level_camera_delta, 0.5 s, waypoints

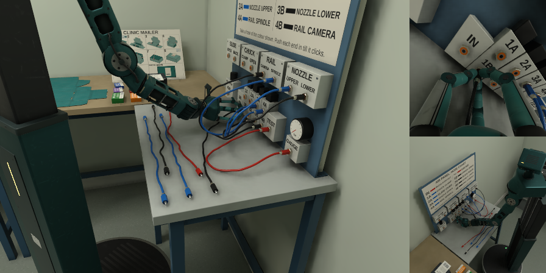R 139 394 994, 95 17 28, 31 -25 -91, 6, tips 0 -10 152, 10 6 152, -10 6 152. Base. Camera 444, 1 46 89, 100 -2 0

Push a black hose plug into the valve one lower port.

R497500499500500500539t500534475i460477461m539477461 B501500500
